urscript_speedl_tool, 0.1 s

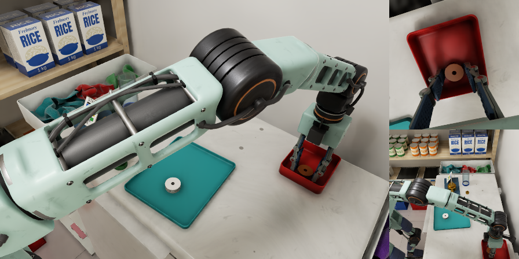R 315 579 512, 1 100 -1, 76 -1 -65, 47. Base. Camera 605, 2 66 75, 100 -3 0

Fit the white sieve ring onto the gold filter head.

speedl(in_tool([0.000, 0.000, 0.000, 0.00, 0.00, 0.00]), a=5)
rq_move(166)
set_base([0.000, 0.000, 0.00])
